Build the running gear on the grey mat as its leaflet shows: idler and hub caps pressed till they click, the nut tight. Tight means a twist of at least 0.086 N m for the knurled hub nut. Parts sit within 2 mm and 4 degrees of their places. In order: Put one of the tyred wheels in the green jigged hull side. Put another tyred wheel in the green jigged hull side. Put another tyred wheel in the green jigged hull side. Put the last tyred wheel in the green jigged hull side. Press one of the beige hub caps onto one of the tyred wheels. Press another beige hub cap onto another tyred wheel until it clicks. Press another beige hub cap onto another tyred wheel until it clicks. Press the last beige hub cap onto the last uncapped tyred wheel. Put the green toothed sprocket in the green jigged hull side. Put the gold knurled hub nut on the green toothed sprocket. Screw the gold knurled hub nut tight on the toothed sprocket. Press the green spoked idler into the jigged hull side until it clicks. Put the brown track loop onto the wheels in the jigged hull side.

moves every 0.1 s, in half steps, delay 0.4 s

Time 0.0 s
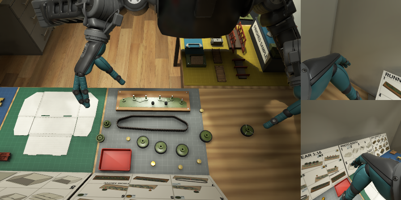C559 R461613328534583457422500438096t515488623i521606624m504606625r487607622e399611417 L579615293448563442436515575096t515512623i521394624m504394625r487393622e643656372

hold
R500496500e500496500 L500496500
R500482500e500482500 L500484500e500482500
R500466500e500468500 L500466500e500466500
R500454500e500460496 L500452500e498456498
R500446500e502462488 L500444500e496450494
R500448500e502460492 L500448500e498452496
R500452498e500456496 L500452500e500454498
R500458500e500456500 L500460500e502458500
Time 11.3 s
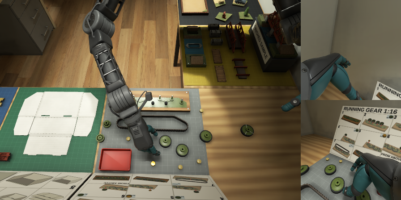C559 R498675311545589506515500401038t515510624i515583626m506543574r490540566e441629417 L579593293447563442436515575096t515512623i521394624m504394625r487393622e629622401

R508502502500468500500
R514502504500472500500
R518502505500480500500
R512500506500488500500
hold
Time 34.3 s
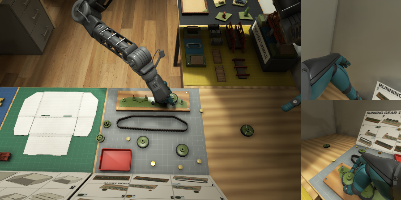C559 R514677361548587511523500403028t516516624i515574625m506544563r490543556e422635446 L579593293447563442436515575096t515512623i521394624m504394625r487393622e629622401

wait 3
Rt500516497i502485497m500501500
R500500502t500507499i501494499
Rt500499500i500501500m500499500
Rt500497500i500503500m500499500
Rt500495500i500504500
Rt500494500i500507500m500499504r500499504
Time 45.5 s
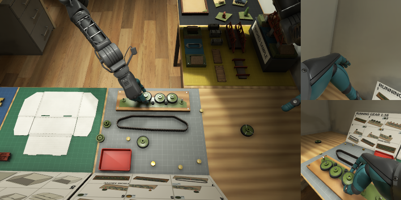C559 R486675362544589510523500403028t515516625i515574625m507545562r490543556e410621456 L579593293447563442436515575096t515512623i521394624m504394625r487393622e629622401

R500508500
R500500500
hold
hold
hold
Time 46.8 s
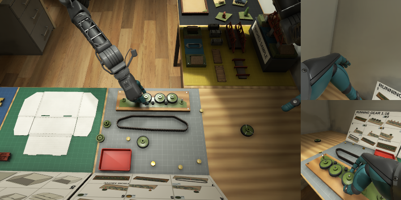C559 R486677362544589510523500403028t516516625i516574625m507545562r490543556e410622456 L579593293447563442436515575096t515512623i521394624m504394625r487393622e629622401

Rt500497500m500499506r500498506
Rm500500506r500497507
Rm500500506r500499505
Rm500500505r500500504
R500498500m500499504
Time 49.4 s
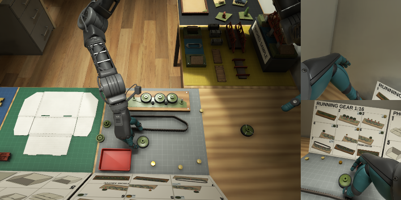C559 R480675317543590492480501402038t515510625i515583625m507543574r490540566e432634430 L579593293447563442436515575096t515512623i521394624m504394625r487393622e629622401

R506506496500500506500
R506508496500500506500
R506508496500500506500
R506508496
R506508498
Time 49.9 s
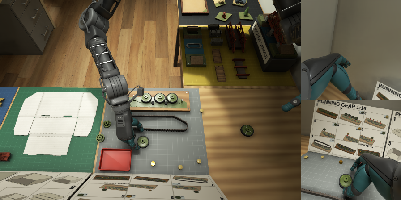C559 R481676316540591492480500402038t515510625i515583625m507543574r490540566e433634429 L579593293447563442436515575096t515512623i521394624m504394625r487393622e629622401

R504510500
R504510500
R504510500
R504510500e500498498
R502512500
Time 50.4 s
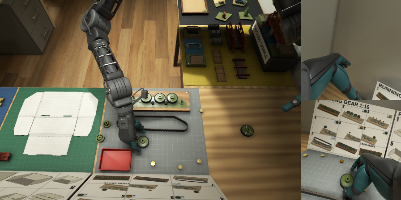C559 R482679315537593492480499402038t515510625i515583625m507543574r490540566e435635428 L579593293447563442436515575096t515512623i521394624m504394625r487393622e629622401

R500510498
R500510500
R500510500
R500510500
R500500502t500501500
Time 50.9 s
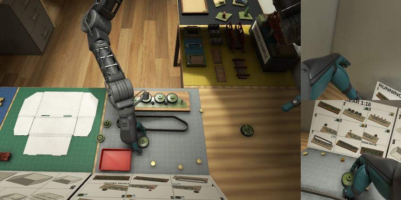C559 R483681315537593492480499402038t515510625i515583625m507543574r490540566e435635427 L579593293447563442436515575096t515512623i521394624m504394625r487393622e629622401

hold
hold
hold
hold
hold
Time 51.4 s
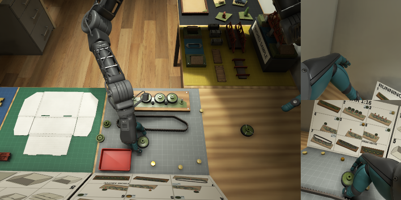C559 R483682315537593492480500402038t515510625i515583625m507543574r490540566e436635427 L579593293447563442436515575096t515512623i521394624m504394625r487393622e629622401

Rt500504500i500495500
hold
Ri500495500
Rt499504500i499495500
Ri499495500
Rt500504500i500495500
Rt499500500i501499500
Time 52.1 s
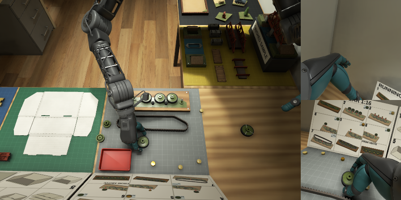C559 R483682315537593492480500402034t516512625i515579625m507543574r490540566e436635428 L579593293447563442436515575096t515512623i521394624m504394625r487393622e629622401

Rt500506499i501493499m500500499r500500499
R502500500t500513498i501487497m500500497r500500497
Rt501519497i502483496
Rm500500497r500500497
R500498500t501519497i502483496m500500497r500500497
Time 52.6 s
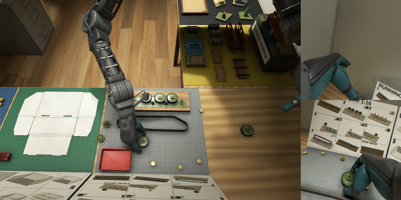C559 R483682315537593492480500402031t515513625i515575626m507543574r490540566e436635428 L579593293447563442436515575096t515512623i521394624m504394625r487393622e629622401

Rm500500497
Rm500500497r500500497
hold
Rt502519497m500500497r500501497
hold
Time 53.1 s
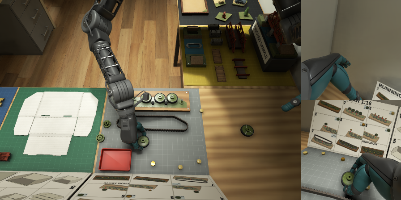C559 R483682315537593492480500402028t515515624i515573625m507543569r490541561e436635428 L579593293447563442436515575096t515512623i521394624m504394625r487393622e629622401

Rm500500497r500501498
hold
R500490502
R498466506m500501499r500501499
R493452524
R486456558500496500500
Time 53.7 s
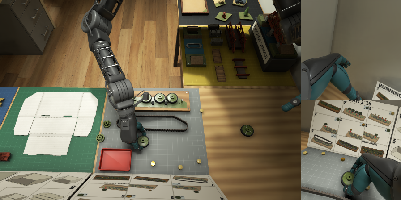C559 R483682315537593492480499402028t515515624i515573625m507544565r490542557e436635428 L579593293447563442436515575096t515512623i521394624m504394625r487393622e629622401

R481470589502494500500
R479478601502494498500
R479480601502494498500
R479480601502494498500
R479484601502494500500e436442576
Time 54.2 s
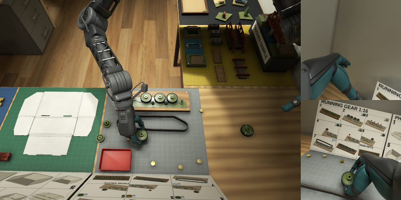C559 R482674321537593492481499402028t515515624i515573625m507544563r490543556e430633432 L579593293447563442436515575096t515512623i521394624m504394625r487393622e629622401

R477492601502494500500
R479500587
R486506564502498498500
R493504538
R496502516
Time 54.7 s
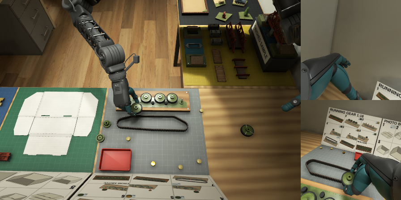C559 R476668348537593494486500401028t515515624i515573625m507544563r490543556e413624452 L579593293447563443436515575096t515512623i521394624m504394625r487393622e629622401

R500502504500498500500
hold
R500500500
hold
hold
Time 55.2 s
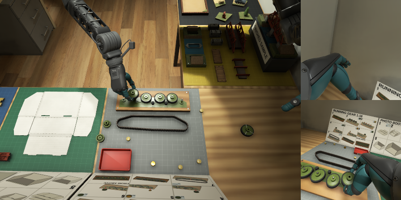C559 R473669363538593496488500401028t515515624i515573625m507544563r490543556e405612463 L579593293447563442436515575096t515512623i521394624m504394625r487393622e629622401

hold
R500502500
R500506502500502500500
R500510502
R500510502
R500510500
R500512500t503519497
R500512500
